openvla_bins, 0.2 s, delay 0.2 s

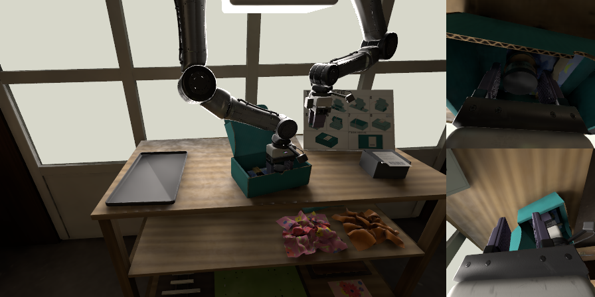R 354 -101 841, 2 90 43, -2 43 -90, 40. L 212 81 837, 2 90 43, -95 15 -28, 64. Base. Camera 480, -2 -90 -43

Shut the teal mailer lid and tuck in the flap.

110 115 132 120 122 123 109 128 105 117 128 128 128 175 128 128 128
